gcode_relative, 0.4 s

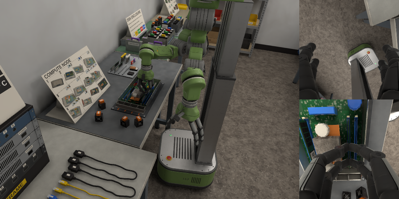R 341 167 76, 0 0 -100, -98 21 0, 0, tips 19 -4 146, 18 5 145, -18 4 145, -18 -4 146. L 115 608 179, 0 0 -100, 81 -58 0, 126, tips 18 74 147, 18 -74 147, -18 -74 147, -18 74 147. Base. Camera 197 1361 863, 8 -81 -58, -99 -13 4

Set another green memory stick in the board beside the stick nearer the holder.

T1 G91 G1 X-0.4 Y-0.7 Z3.2
T1 M100 (thumb) 0.2 2.1 -3.0
T1 M100 (index) 0.0 -2.1 -4.1
T1 M100 (middle) 0.0 -2.0 -4.9
T1 M100 (ring) 0.0 2.1 -4.0
T2 G91 G1 X-0.7 Y-0.8 Z0.6
M100 (base) -0.2 -0.3 0.0
